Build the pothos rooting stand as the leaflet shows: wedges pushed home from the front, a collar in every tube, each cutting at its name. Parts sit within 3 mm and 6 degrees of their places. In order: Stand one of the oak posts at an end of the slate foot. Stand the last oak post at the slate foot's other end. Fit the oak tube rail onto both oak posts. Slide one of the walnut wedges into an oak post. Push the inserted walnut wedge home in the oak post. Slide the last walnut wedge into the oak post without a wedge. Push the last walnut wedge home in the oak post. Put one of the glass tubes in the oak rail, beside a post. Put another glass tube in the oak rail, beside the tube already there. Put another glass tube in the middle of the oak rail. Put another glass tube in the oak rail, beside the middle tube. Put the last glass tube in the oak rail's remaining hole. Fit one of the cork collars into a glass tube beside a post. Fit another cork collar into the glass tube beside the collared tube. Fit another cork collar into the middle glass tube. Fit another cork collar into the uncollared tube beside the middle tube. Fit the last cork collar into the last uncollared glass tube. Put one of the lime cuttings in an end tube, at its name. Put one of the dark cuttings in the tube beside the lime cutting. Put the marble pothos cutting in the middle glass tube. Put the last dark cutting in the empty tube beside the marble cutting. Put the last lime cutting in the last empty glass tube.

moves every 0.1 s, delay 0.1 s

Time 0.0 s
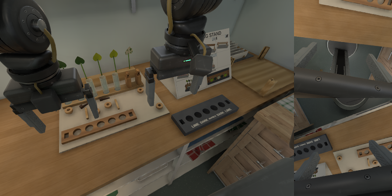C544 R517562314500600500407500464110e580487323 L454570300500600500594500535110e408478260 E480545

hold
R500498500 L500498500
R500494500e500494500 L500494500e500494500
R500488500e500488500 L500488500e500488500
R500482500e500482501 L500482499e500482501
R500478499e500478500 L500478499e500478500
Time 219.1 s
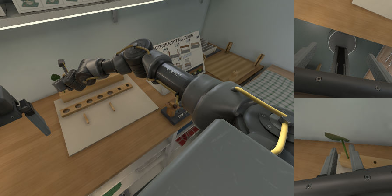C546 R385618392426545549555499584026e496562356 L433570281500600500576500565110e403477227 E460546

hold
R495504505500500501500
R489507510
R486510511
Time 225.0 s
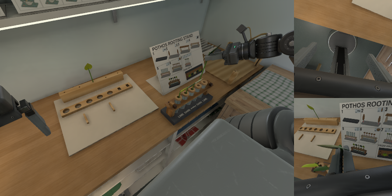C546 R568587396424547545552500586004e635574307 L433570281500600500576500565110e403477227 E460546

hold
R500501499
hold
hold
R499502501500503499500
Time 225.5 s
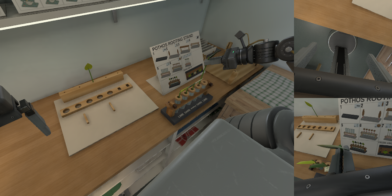C546 R568589396424547546552500586004e635574306 L433570281500600500576500565110e403477227 E460546

R499504501500506499500
R499509500
R500515500e499509496
R500524500e498512496
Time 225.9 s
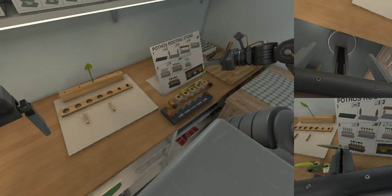C546 R568592396427548549556500583004e635576304 L433570281500600500576500565110e403477227 E460546

R500530502e498513495
R499537502e498513494
R499541501e497514494
R500541500e497514494
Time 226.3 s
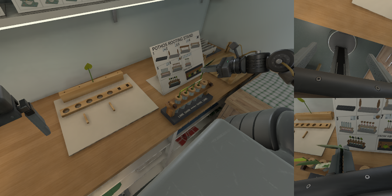C546 R568606397427548549556500583004e634581302 L433570281500600500576500565110e403477227 E460546

R500539499e497512495
R501532498e497511496
R501522498
R502513498
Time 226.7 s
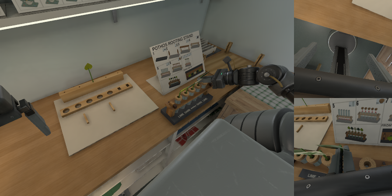C546 R568619396427548549556500583004e633586301 L433570281500600500576500565110e403477227 E460546

R500507498
hold
hold
R500501500
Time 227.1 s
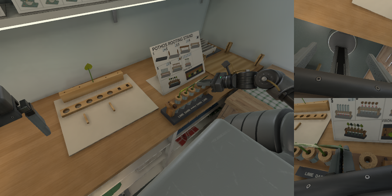C546 R568621396427548550556499583004e633586300 L433570281500600500576500565110e403477227 E460546

hold
hold
R500501500500500500518
hold
hold
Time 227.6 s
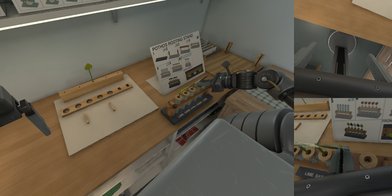C546 R568621396427547550556499583004e633587300 L433570281500600500576500565110e403477227 E460546

hold
hold
hold
R505496496
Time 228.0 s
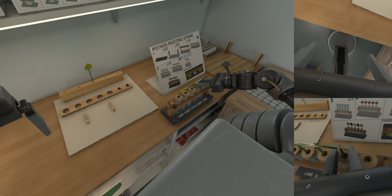C546 R568621396427548550556500583022e633587300 L433570281500600500576500565110e403477227 E460546

R514492489
R524485481500500500504
R532477473e510489471
R528469471e509488471
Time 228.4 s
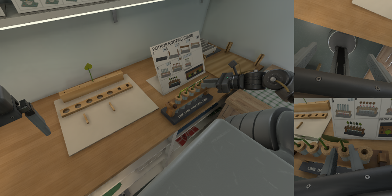C546 R578614388427548550556500583026e636583292 L433570281500600500576500565110e403477227 E460546

R515465472499499499500e507488476
R495462477
R476461483499498499500
R460464490499498499500
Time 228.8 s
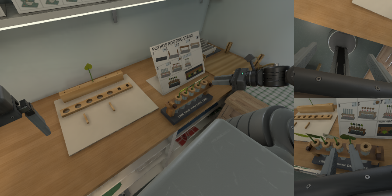C546 R577602380428549549556500583026e638579286 L433570281500600500576500565110e403477227 E460546

R450469495499497499500
R445476500499497499500e497493533
R444483504499497499500e494493540
R442491507500497499500e491491545
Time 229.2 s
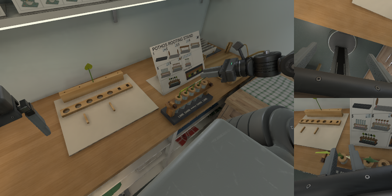C546 R556592380427551545553500585026e637575298 L433570281500600500576500565110e403477227 E460546

R442498510500497499500e489487547
R441504512500497499500e486485550
R442509514500497500500e483482550
R443512515500497500500e481478549
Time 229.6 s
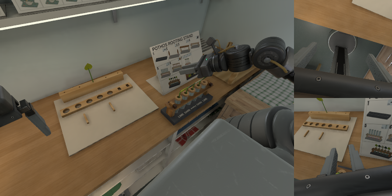C546 R530593385426552542548499587026e632569317 L433570281500600500576500565110e403477227 E460546

R444514515e476475550
R444513515
R443512516
R443510516
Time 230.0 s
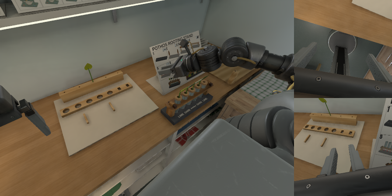C546 R508598391425553540547500588026e620558337 L433570281500600500576500565110e403477227 E460546

R442509515501501501500
R443508515502502501500
R443508515502502501500
R444509515501502501500
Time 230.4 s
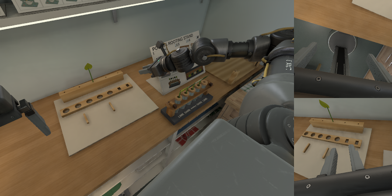C546 R485601396425551543549499587026e600548355 L433570281500600500576500565110e403477227 E460546

R443509515501502502500
R443510516502502502500
R443511517502503502500
R444512517
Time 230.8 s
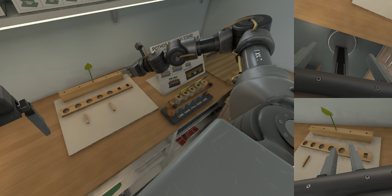C546 R465605401425549545551499586026e576546367 L433570281500600500576500565110e403477227 E460546

R443512517501502502500e438503515
R444513517502502502500
R445514518502502502500
R446515519502502502500
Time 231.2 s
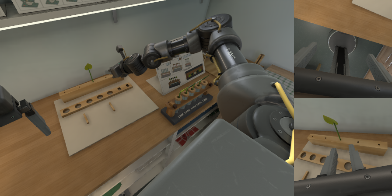C546 R442610407425547547553499585026e552549371 L433570281500600500576500565110e403477227 E460546

R447516520502502502500
R453516520
R463514518
R477510513501501500500
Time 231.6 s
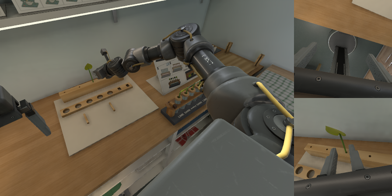C546 R424616414425545549554499584026e532556370 L433570281500600500576500565110e403477227 E460546

R490505507
hold
hold
hold
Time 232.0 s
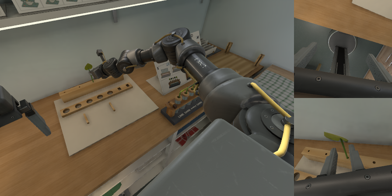C546 R421618416425544550555498584026e528558369 L433570281500600500576500565110e403477227 E460546

R494504505
R487508509
R483510511
R485509510
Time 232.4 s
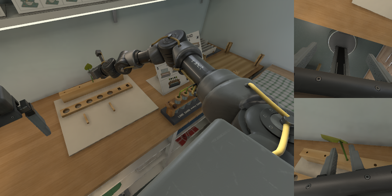C546 R416621419425545550555498584026e523561368 L433570281500600500576500565110e403477227 E460546

R490505507500500501500
R494503504
hold
hold
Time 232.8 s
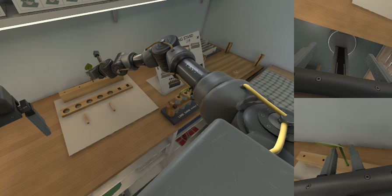C546 R414622421425544550555499584026e519563366 L433570281500600500576500565110e403477227 E460546

hold
R500500500500500500474
hold
R500500500
hold
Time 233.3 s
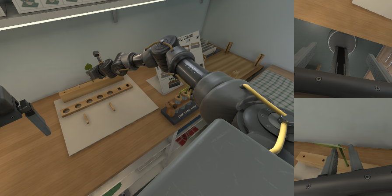C546 R414622421425544550555499584009e519563366 L433570281500600500576500565110e403477227 E460546

hold
hold
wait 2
R500487500e502487501
R501473499
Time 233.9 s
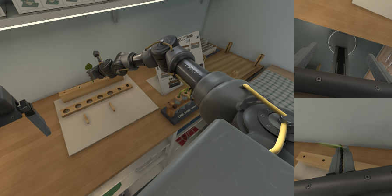C546 R414622421425544550555499584004e519562367 L433570281500600500576500565110e403477227 E460546

R501457499
R503452498
R511450497
R522455495
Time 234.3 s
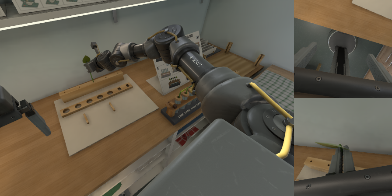C546 R414606421425544550555499584004e524550369 L433570281500600500576500565110e403477227 E460546

R537463493
R547471491
R553478491499500500500e556480502
R555482491
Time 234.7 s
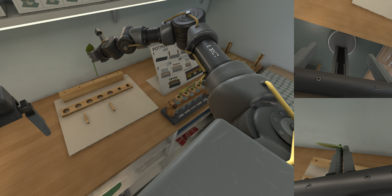C546 R429592418425544550555499583004e544541371 L433570281500600500576500565110e403477227 E460546

R557486491499500499500
R557489491
R558491492
R558492492
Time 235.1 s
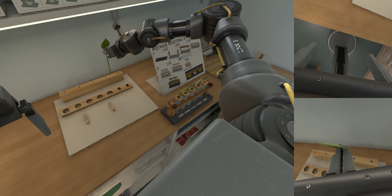C546 R452586414426545550555499583004e567538368 L433570281500600500576500565110e403477227 E460546

R558493493
R558494494
R558495495499499500500
R558496496
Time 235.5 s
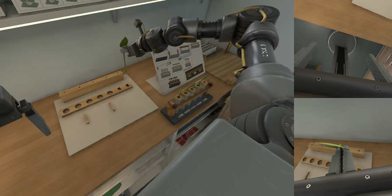C546 R475583412426545550555499583004e590542361 L433570281500600500576500565110e403477227 E460546

R559497497
R559497497500499499500
R559498496
R559497496499499499500
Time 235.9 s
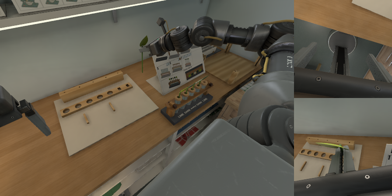C546 R501581410425545549554499584004e609549349 L433570281500600500576500565110e403477227 E460546

R558497495
R559496495e531528464
R559497495500499500500
R559497494
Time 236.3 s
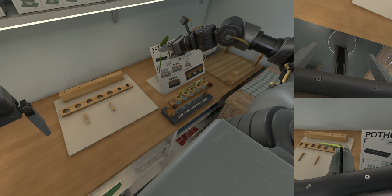C546 R521579409425546548554499584004e622559335 L433570281500600500576500565110e403477227 E460546

R559497494499499499500
R559497493e515520472
R559497493
R558499494
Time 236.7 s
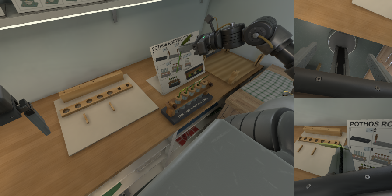C546 R544578406425546547553499585004e629568323 L433570281500600500576500565110e403477227 E460546

R559502494
R559504494499499500500e508507480
R555511495
R547518496
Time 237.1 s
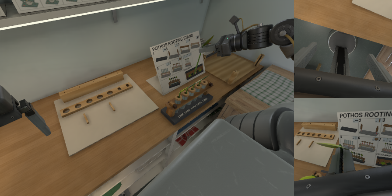C546 R569580404424546546552500585004e632570315 L433570281500600500576500565110e403477227 E460546

R532525497
R517526498
R506518500
hold
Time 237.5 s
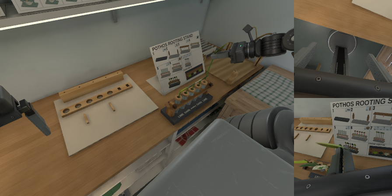C546 R578588403424547546552500585004e634572310 L433570281500600500576500565110e403477227 E460546

hold
hold
hold
hold
R499502500500501500500
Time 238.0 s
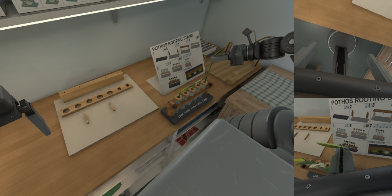C546 R578589403424547546552500585004e634572310 L433570281500600500576500565110e403477227 E460546

R499505500500502500500
R499510499
R500515499e499509497
R500522500
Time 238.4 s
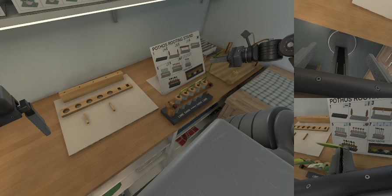C546 R578593403425547547553500584004e634574309 L433570281500600500576500565110e403477227 E460546

R500529501
R499537501
R499542501e497515497
R500542500
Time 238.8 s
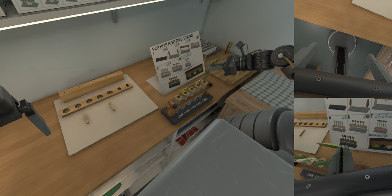C546 R578609404425547547553500585004e633578308 L433570281500600500576500565110e403477227 E460546

R500539500
R501531498
R501522497
R502513498
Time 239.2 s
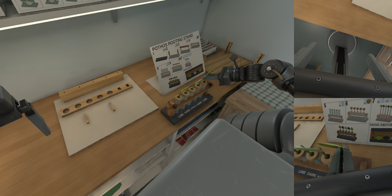C546 R578619403425547547553500585004e632582307 L433570281500600500576500565110e403477227 E460546

R501507499
hold
hold
hold
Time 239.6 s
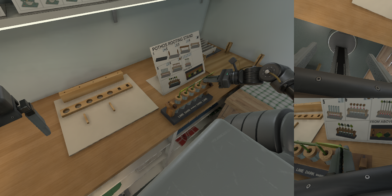C546 R578621403425547547554500584004e633583307 L433570281500600500576500565110e403477227 E460546

R500501500500500500518
hold
R500501500
hold
R501499498
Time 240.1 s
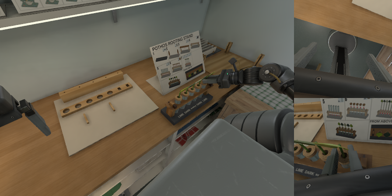C546 R578621403425547547554500584022e632583306 L433570281500600500576500565110e403477227 E460546

R509494493e503499495
R519489487500500500540e506496489
R530482481500500500540e509490482
R537477476500500500540e511485478
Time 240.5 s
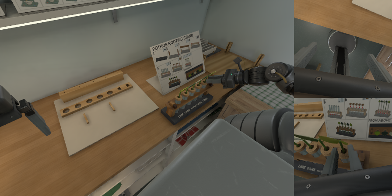C546 R585617399425547547554500584036e635581302 L433570281500600500576500565110e403477227 E460546

R540473473500500500534e512481477
R540470473e511478478
R538469474e510476480
R537469475e508475481
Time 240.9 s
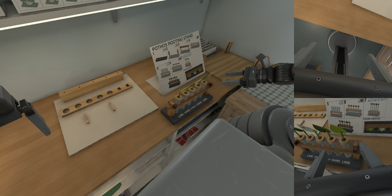C546 R601607389426547548554500584070e639573293 L433570281500600500576500565110e403477227 E460546

R532474478e507477485
R525479483e505480490
R514488490
hold
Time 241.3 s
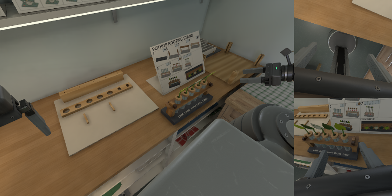C546 R611598382426547548554500584070e641566288 L433570281500600500576500565110e403477227 E460546

hold
hold
hold
hold
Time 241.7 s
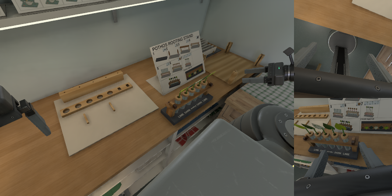C546 R611598381425547547554500584070e641565287 L433570281500600500576500565110e403477227 E460546

hold
hold
hold
hold
hold
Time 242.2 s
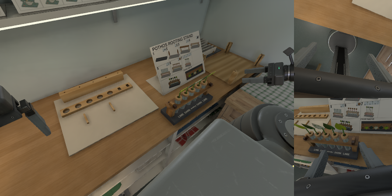C546 R611598382425547547554500584070e641565288 L433570281500600500576500565110e403477227 E460546

hold
hold
hold
hold
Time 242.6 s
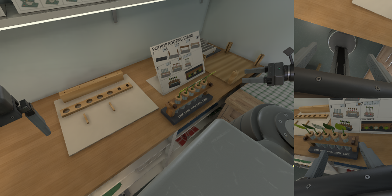C546 R611598382425547547554500584070e641565288 L433570281500600500576500565110e403477227 E460546

done
